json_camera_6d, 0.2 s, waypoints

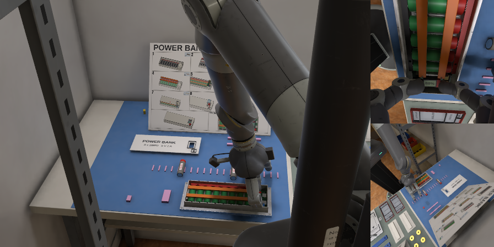R 200 196 1160, 28 81 51, 14 -56 82, 22, tips 0 -25 157, 30 111 168, 0 21 160, -30 110 168. Base. Camera 860, -5 -82 -57
{"arm": {"position": [0.200, 0.196, 1.160], "rotation": [-0.951, 0.153, 0.269, 0.141, -0.560, 0.817], "gripper": 0.022, "thumb": [0.000, -0.025, 0.157], "index": [0.030, 0.111, 0.168], "middle": [0.000, 0.021, 0.160], "ring": [-0.030, 0.110, 0.168]}, "base": [0.000, 0.000, 0.000]}

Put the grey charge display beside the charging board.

{"arm": {"position": [0.200, 0.192, 1.157], "rotation": [-0.951, 0.153, 0.270, 0.142, -0.560, 0.817], "gripper": 0.029, "thumb": [0.000, -0.027, 0.157], "index": [0.030, 0.112, 0.166], "middle": [0.000, 0.025, 0.160], "ring": [-0.030, 0.112, 0.166]}, "base": [0.000, 0.000, 0.000]}
